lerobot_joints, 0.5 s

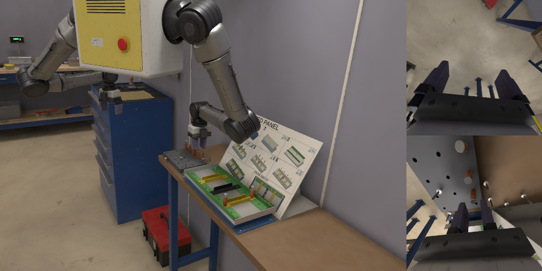R joints 22 18 -63 96 28 -90 1, 361 -49 95, 0 0 -100, 87 -50 0, 26. L joints -27 45 7 126 43 -94 20, 264 410 210, 0 0 -100, 0 -100 0, 94. Torso joints 632. Base. Camera -724 -710 625, 81 48 -35, 52 -85 3
{"right_j1.pos": 21.9, "right_j2.pos": 18.2, "right_j3.pos": -63.0, "right_j4.pos": 95.5, "right_j5.pos": 27.6, "right_j6.pos": -89.9, "right_j7.pos": 0.8, "right_grip.pos": 28, "left_j1.pos": -26.5, "left_j2.pos": 44.9, "left_j3.pos": 7.3, "left_j4.pos": 125.8, "left_j5.pos": 43.2, "left_j6.pos": -94.4, "left_j7.pos": 19.9, "left_grip.pos": 100, "t1.pos": 632.1, "forward.pos": 0.0, "left.pos": 0.0, "turn_left.pos": 0.0}

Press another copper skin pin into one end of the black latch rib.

{"right_j1.pos": 21.3, "right_j2.pos": 15.8, "right_j3.pos": -64.1, "right_j4.pos": 86.9, "right_j5.pos": 26.0, "right_j6.pos": -83.4, "right_j7.pos": -1.1, "right_grip.pos": 28, "left_j1.pos": -26.5, "left_j2.pos": 44.9, "left_j3.pos": 7.3, "left_j4.pos": 125.8, "left_j5.pos": 43.3, "left_j6.pos": -94.4, "left_j7.pos": 19.9, "left_grip.pos": 100, "t1.pos": 632.1, "forward.pos": 0.0, "left.pos": 0.0, "turn_left.pos": 0.0}
